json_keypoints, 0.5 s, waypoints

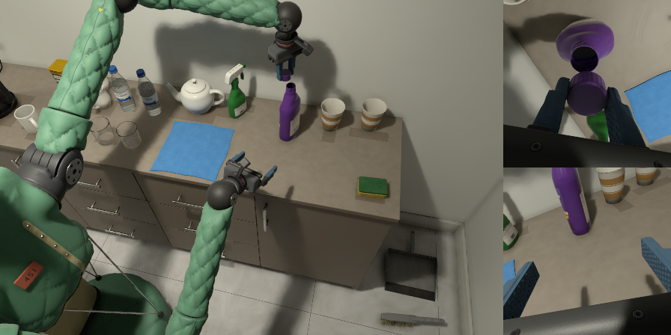R 616 485 163, 27 90 -34, 96 -29 0, 110. L 645 779 289, 0 0 -100, -64 -77 0, 38. Camera 825 -212 1123, -19 56 -80, 97 25 -5
{"right": {"points": [583.6, 376.5, 203.7, 553.4, 503.2, 162.8, 677.9, 466.0, 162.3]}, "left": {"points": [645.5, 778.9, 409.5, 626.2, 756.6, 289.6, 663.6, 801.0, 289.4]}}

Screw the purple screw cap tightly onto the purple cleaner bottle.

{"right": {"points": [583.6, 376.6, 203.6, 553.3, 503.3, 162.8, 677.9, 466.1, 162.3]}, "left": {"points": [668.4, 770.6, 396.9, 652.3, 751.9, 277.0, 683.4, 789.0, 276.9]}}
